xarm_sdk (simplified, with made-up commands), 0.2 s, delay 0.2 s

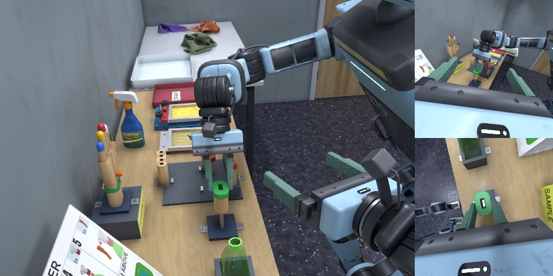R 524 92 120, -1 42 -91, 100 1 0, 33. L 414 308 305, 40 -91 -8, -91 -40 -6, 110. Base. Camera 574 744 636, -4 -86 -51, -100 7 -5
right.set_servo_cartesian([523.8, 92.2, 119.9, -179.8, -24.8, 90.5])
right.set_gripper_position(258)
left.set_servo_cartesian([413.5, 307.8, 305.1, -142.3, -84.0, -103.9])
left.set_gripper_position(850)
base.move(0.0, 0.0, 0.0)

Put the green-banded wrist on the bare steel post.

right.set_servo_cartesian([523.8, 92.3, 64.6, -179.9, -24.9, 90.5])
right.set_gripper_position(221)
